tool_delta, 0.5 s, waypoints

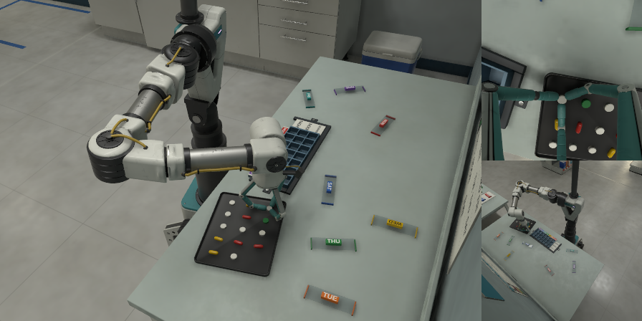R 22 911 757, 0 100 0, -57 0 -82, 14, tips 0 -13 166, 12 6 167, -12 6 167. Base. Camera 1744, -5 68 74, 100 7 0

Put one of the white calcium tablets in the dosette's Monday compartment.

R493441452500500498486t500501500i497499499m503498499 B500500500
